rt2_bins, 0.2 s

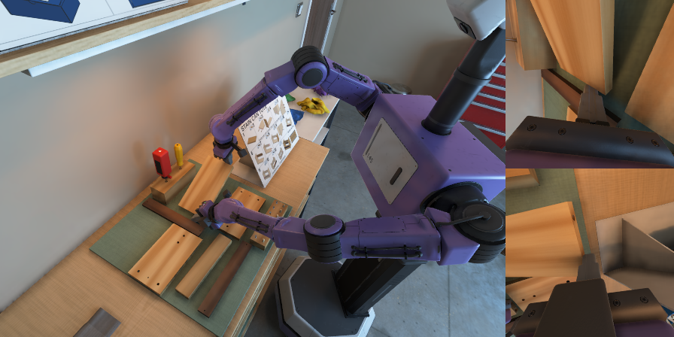R 546 -290 136, -14 -22 -96, -53 -81 26, 0. L 668 -93 27, 60 -38 -71, -59 39 -71, 0. Base. Camera 577 497 874, -12 -71 -70, -99 8 9

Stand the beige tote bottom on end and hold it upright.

0 135 139 148 136 122 129 255 128 128 128 128 128 128 255 128 128 128
